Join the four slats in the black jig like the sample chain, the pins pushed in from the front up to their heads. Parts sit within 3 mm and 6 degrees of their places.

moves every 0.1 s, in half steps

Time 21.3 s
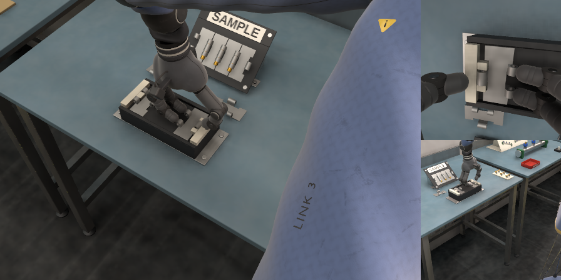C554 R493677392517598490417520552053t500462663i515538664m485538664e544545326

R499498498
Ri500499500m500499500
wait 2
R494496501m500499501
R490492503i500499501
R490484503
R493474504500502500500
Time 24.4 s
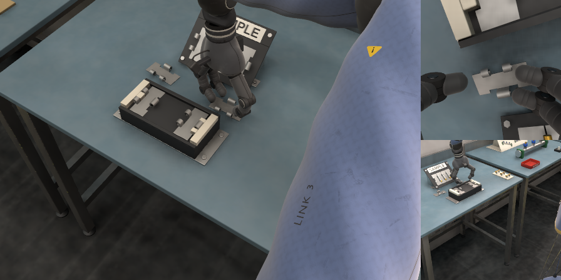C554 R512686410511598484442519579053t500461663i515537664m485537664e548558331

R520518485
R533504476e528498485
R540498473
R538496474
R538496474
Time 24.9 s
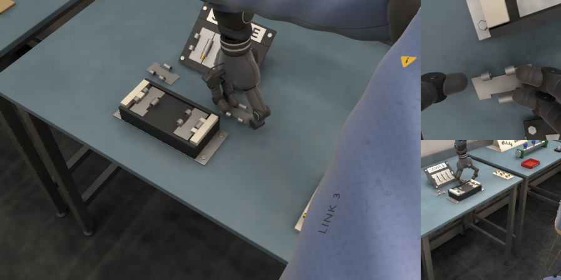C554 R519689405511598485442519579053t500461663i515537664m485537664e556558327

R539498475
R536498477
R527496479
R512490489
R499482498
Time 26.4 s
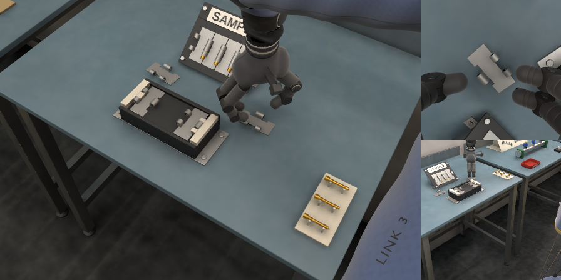C554 R529679402506600502406506466053t500461663i515537664m485537664e565541311

R498498505497408508500e521520498
R498502505496418506500e547556503
R501514502496440505500e546566510
R501520502497464504500e530556514
R496514500500482500500e514536511
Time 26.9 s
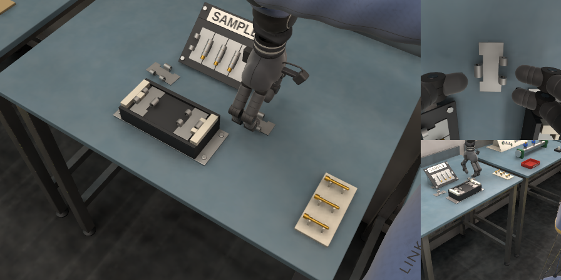C554 R529682403500600500445500416053t500461663i515537664m485537664e572550312

R495504498
hold
hold
hold
hold
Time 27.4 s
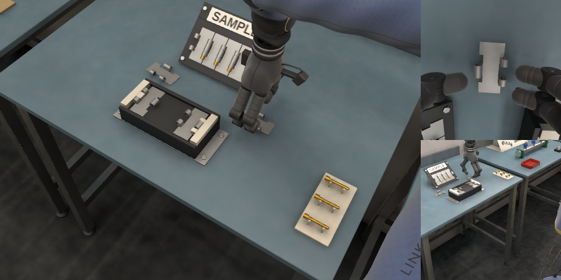C554 R529683403500600500448500415053t500461663i515537664m485537664e573551312

hold
R499498498
hold
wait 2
R496514497e510532511
R494532496498500501500e519554515
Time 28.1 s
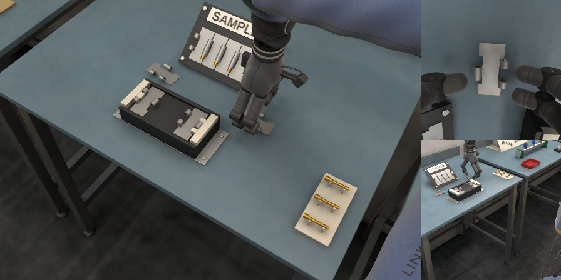C554 R529685403500600500448500415053t500461663i515537664m485537664e574553312

R496538497e514550515
R497530499
R496514500
hold
hold
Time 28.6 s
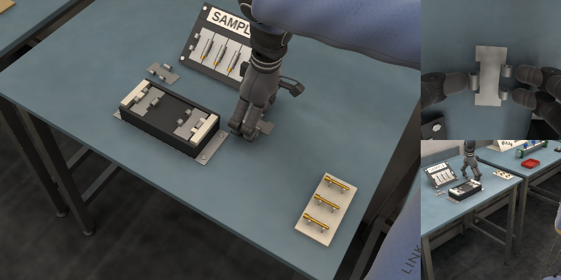C554 R528691403500600499448499415053t500461663i515537664m485537664e576560314

R499498498
Rt500503497i500495497m500495497
Rt500505496
Ri500495497m500495497
Ri500497499m500497499
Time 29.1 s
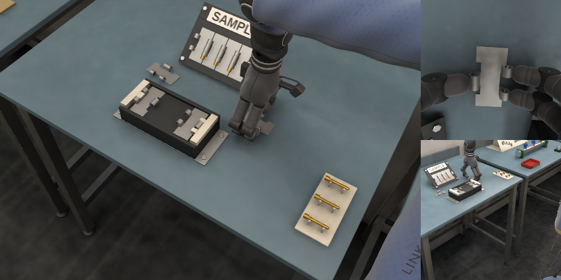C554 R528691403500600499448499415045t500465659i515533661m485533661e576560314

Rt500497503i500495499m500494499
Ri500498499
Rt500500501m500499499
Rt500506498i500498499m500499499
Rt500510496i500495498m500498498
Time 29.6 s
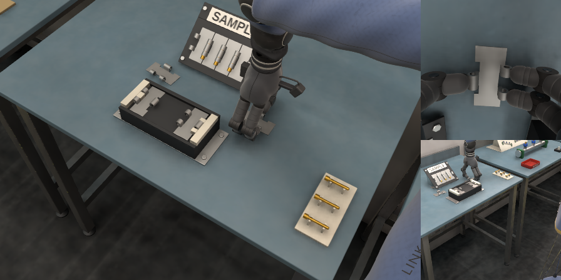C554 R528691403500600500448499415044t500463661i515530660m485530660e576560314

Rm500497499
Rt500507496i500494498m500495499
R497494499t500508496i500492499m500493499
R497486499i500492498
R495472498500502500500
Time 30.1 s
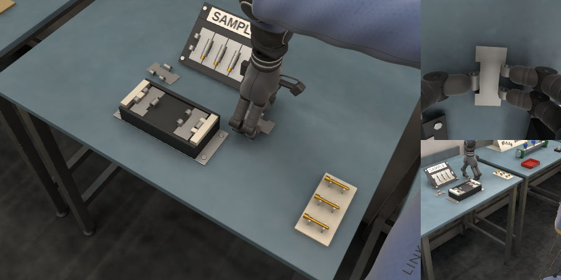C554 R528690403500600499448499415040t500466659i515529660m485529660e576560314

R490454498502506499500
R477434498502518499500
R459424499500534500500
R431432497498556501500e472482515
R409448498497576499500e462494526
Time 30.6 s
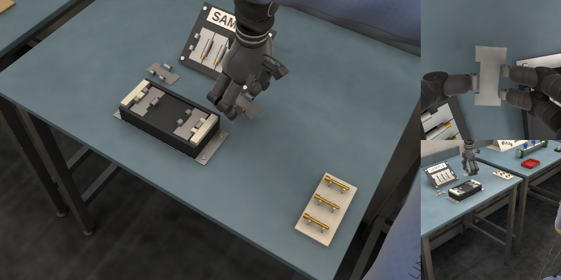C554 R517674403499600500423500437040t500466659i515529660m485529661e573553313

R399466500499582498500e460510536
R399482500499584498500e458522542
R402492497500584500500e458524542
R402496497500584500500e456526541
R402496499500582500500e449518540
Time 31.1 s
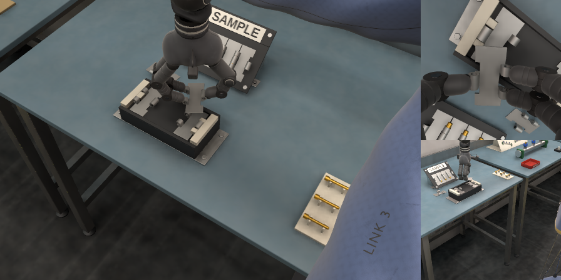C554 R494670403501600501400501502040t500466659i515529660m485529661e562557323

R404502498498578501500e432490535
R416508498500570500500e430472525
R441514499500548500500e454492519
R467516497501528502500e481514516
R488510499501512502500
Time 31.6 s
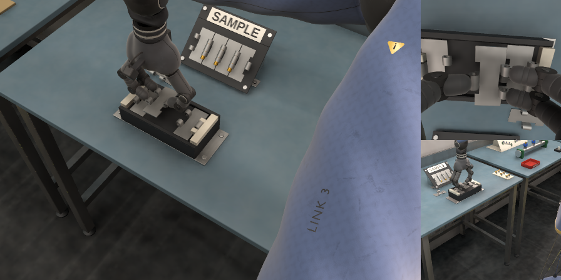C554 R475674404502600500416501554040t500466659i515529660m485529661e548555329

hold
hold
hold
hold
R499500498505498504500
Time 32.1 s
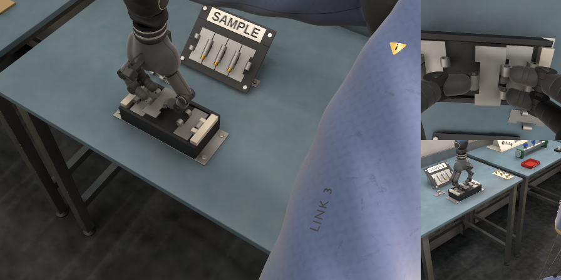C554 R475674404501600500416501554040t500466659i515529660m485529661e548555330

R501504497506498508500
R503508496
R497510499
R496510500502500499500
R497510499
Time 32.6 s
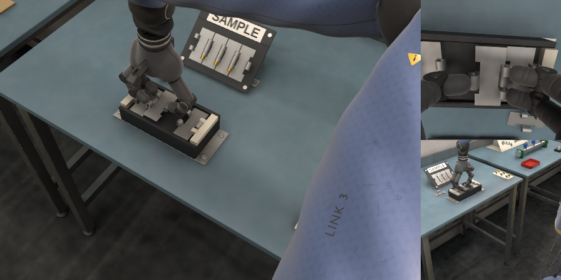C554 R476678404498600503415497553040t500466659i515529660m485529661e553558329

R498510496
R498508496
hold
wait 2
R497496499t500504498i500496499m500497499
R497492499t500501500i500499500m500499500
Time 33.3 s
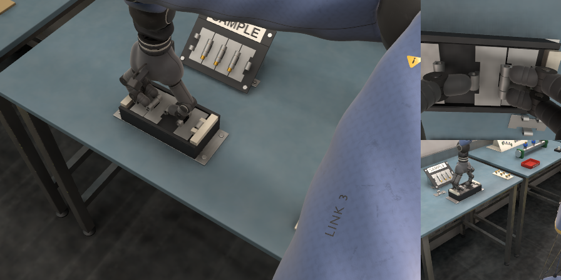C554 R476679404498600503415496553040t500466659i515529660m485529661e553559329

R497486499t500498500i500502500m500502500
R497480499500498500500t500497500i500503500m500503500
R497472504500488500500t500496501i500505500m500505500
R496468509499472498500t500496503i500507503m500507503e480474497
R494472519498446496500t500498503i500505503e462468504
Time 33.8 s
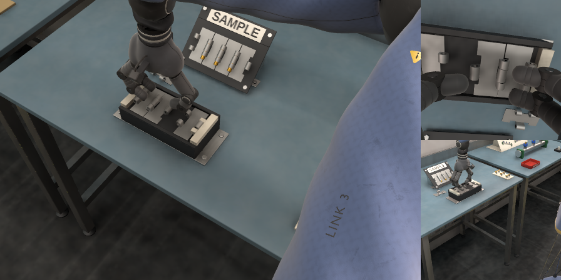C554 R476675404498600503412496547047t500463660i515533661m485533661e551555328

R491482527499424494500e448468509
R490490532499412494500m500501501e443472511
R490496532501406493500e440474511
R492496533503404492500e441472508
R491496531504404494500e445472506
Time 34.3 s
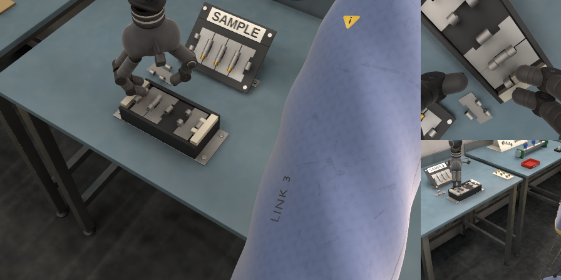C554 R474672413502600501406502466053t500462662i515537663m485537664e537546330

R491496534505400493500e450474503
R491498534506398495500e455476501
R491498534507396496500e462478497
R493496535509396495500e469478496
R493498535510396497500e476482497
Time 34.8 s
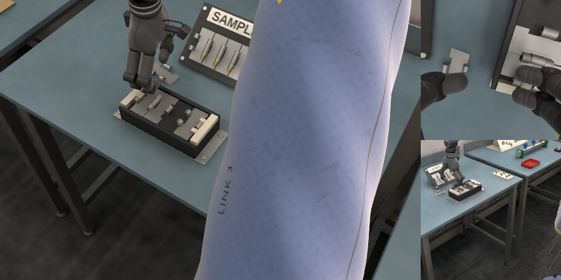C554 R473672423502600508473508404053t500462662i515537663m485537664e525538329

R491496536509396500500e480486497
R493498535508396503500e486492498
R493498535508396503500
R493498535509398504500
R492504533507402505500
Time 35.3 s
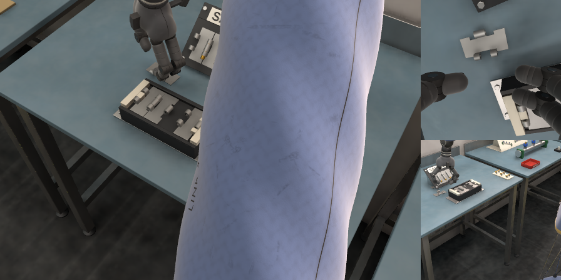C554 R471672433491599511563514424053t500462662i515537663m485537664e519535329

R496512531505412506500e498534521
R496522527505428506500e515554528
R496530518505450504500e525562530
R497536508501472502500e524560528
R497524504501488502500e513542520
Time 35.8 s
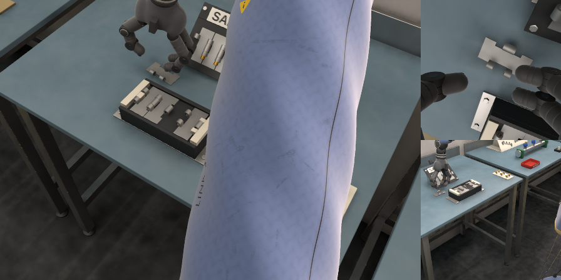C554 R470679439482598505594519471053t500462662i515537663m485537664e521545334

Re505522511
R496498497
hold
hold
R497508499e501522511
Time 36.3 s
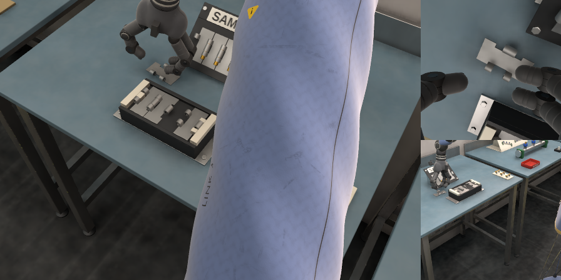C554 R470680439481598505594519473053t500462662i515537663m485537664e523547335

R497524499e511538517
R497536499501498497500e517552520
R496538502e516556523
R486526507500500500500e505552522
R473508518e490548523
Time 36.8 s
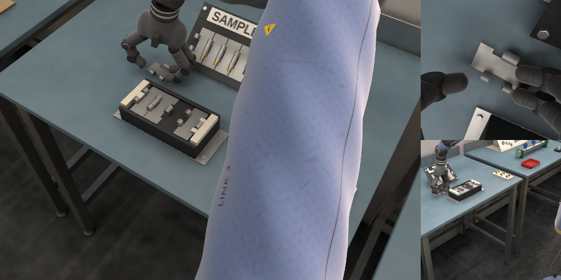C554 R469688440482598505595519473053t500462662i515537663m485537664e526557339

R466500522e481548523
R468496521e480544522
R479494511e485530514
R492486502e494510505
R501470497502506499500e500496500
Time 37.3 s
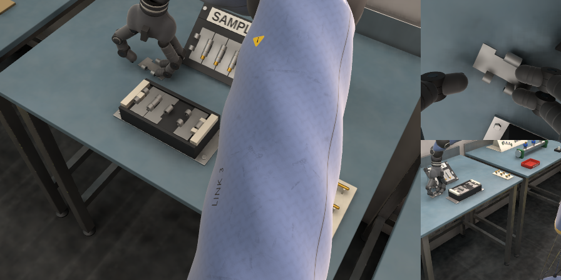C554 R464688445482598505594519473053t500462662i515537663m485537664e524564342

R501452497501516497500
R499448498498538496500
R500452500495566494500
R503468501494590492500
R501480502492602493500
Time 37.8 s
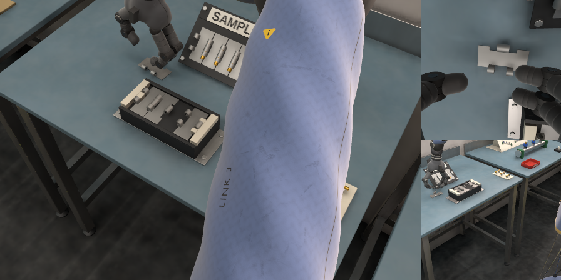C554 R465676445489599510573515433053t500462662i515537663m485537664e524560341

R503492501490608494500
R503496501488610495500
R500500500489604497500e448532522
R501502502490596498500
R503504501490590498500e453530518
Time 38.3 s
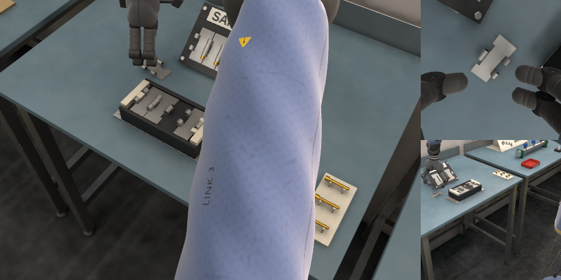C554 R466676446500600505486505401053t500462662i515537663m485537664e517568345

R504514500489580501500e458526515
R503524501492564502500e465518511
R500534500496542502500e478518509
R500530500500522500500e489526510
R499514498500508500500e493522508
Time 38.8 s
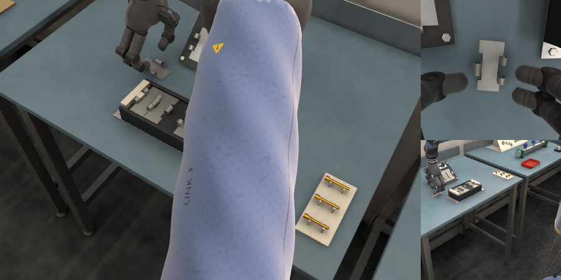C554 R467683446500600500439500421053t500462662i515537663m485537664e512572347

hold
hold
hold
hold
R498516496
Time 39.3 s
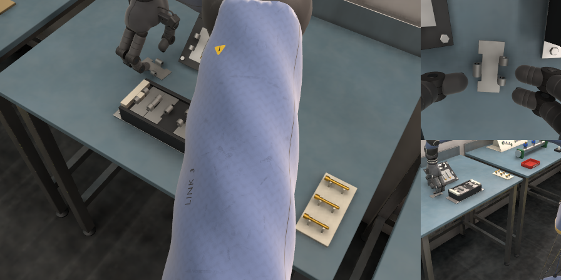C554 R467683446500600500438499421053t500462662i515537663m485537664e512572347

R500532496502502499500
R500538496
R499530498
R499516498
R499504498
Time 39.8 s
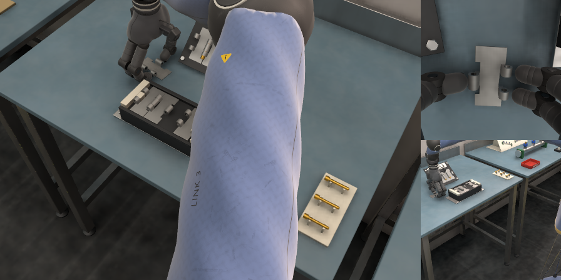C554 R468691446500600500438500422053t500462662i515537663m485537664e514577348

hold
hold
Rt500506496i500495496m500495496
hold
Ri500495497m500495497
Rt500496502i500496499m500496499
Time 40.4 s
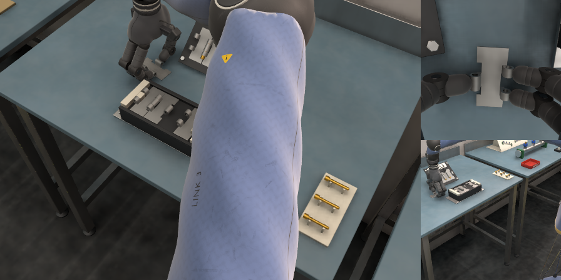C554 R468691446500600500438500422044t500466659i515533660m485533660e514577348

Rt500497503i500499500m500499500
Rt500501502i500498499m500497499
Rt500506499i500496498m500495498
Rt500507498i500495498
R496496497t500507497i500494499m500494498
R496492497t500507495
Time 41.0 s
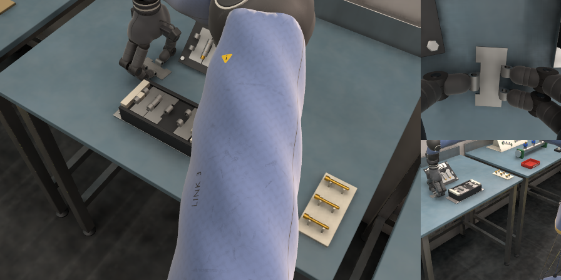C554 R468691446500600500438500422041t500466661i515530659m485530659e514577348

R498482496
R498466496500502500500t500508496i500493499m500492499
R501446488500510500500i500492498m500492498
R505430475500520500500
R515426454499538498500
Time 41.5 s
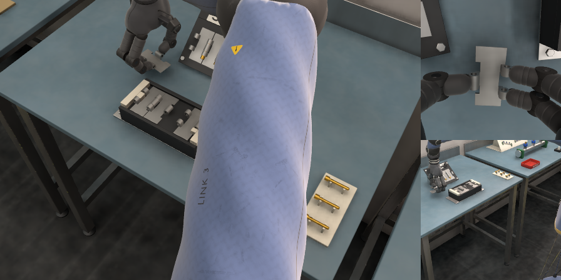C554 R468681443500600501432500427040t500466659i515529660m485529660e518570346

R523436432500560500500e570468475
R527452416498574501500e590480469
R530472410498578501500e594502472
R529486408498580501500e590514474
R529496408496580502500e585516472
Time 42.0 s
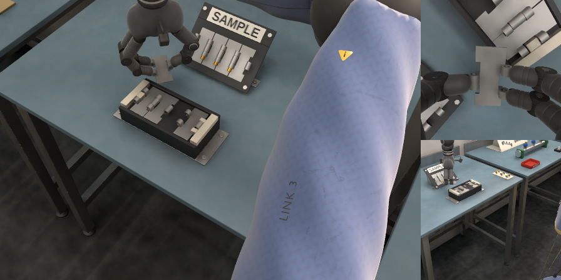C554 R476670422501600502402501483040t500466659i515529660m485529660e542565337

R529498408496580502500e580520472
R527502412496578500500e564496467
R526506419497572499500e544466464
R517512437497556499500e525458469
R510518459498536501500e511470481
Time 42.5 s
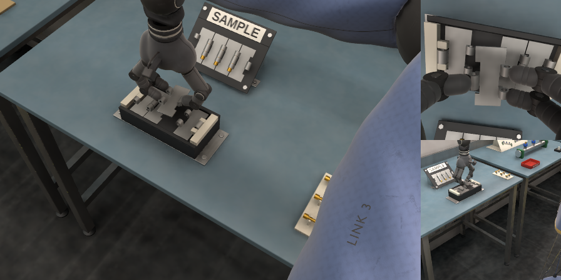C554 R483671402502600501410501544040t500466659i515529660m485529660e558560327

R503516480498516501500e503486492
Re499496498
R498498496498500501500
hold
Rt500507498i500492497
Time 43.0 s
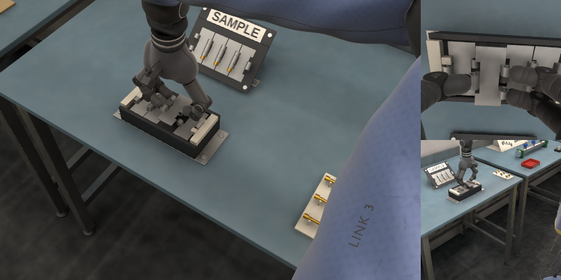C554 R484674398501600500416501554040t500466659i515529660m485529660e559558325

hold
hold
hold
hold
R496502500e493498504
R496506500e488490502
